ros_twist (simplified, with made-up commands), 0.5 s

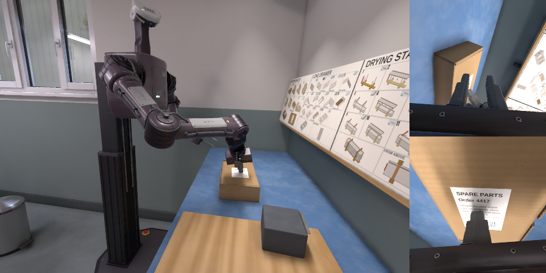R 530 -5 88, 15 50 -85, -98 -5 -21, 0. L 371 187 158, 89 -16 -42, 44 14 89, 26. Base. Camera 505 -872 437, -17 96 -22, 98 18 3

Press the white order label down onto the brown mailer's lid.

right_twist: {linear: {x: -0.003, y: 0.040, z: -0.013}, angular: {x: 0.00, y: 0.00, z: 0.00}}
right_gripper: {position: 0.000}
left_twist: {linear: {x: -0.020, y: 0.032, z: 0.011}, angular: {x: -0.12, y: 0.15, z: -0.06}}
left_gripper: {position: 0.027}
cmd_vel: {linear: {x: 0.000, y: 0.000}, angular: {z: 0.000}}
